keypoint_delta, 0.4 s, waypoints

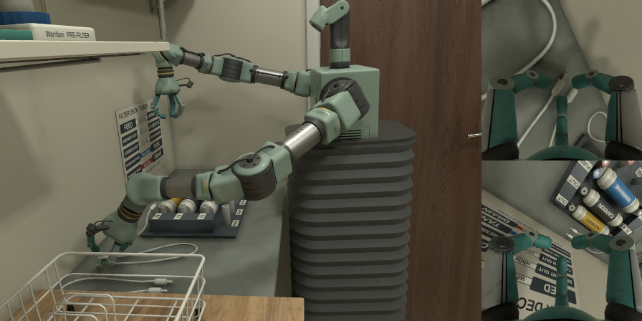R -277 236 1499, 0 100 0, -5 0 -100, 32, tips 0 -25 133, 21 12 133, -21 12 133. L -396 513 965, -57 81 10, -80 -58 13, 32, tips 0 24 133, 21 -12 132, -21 -12 132. Base. Camera 552, -2 27 96, 100 6 0

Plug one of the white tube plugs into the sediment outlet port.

R500500500500500504500500495t500500500i500500500m500500500 L495516511506504501494496503t500498499i498501499m502501499
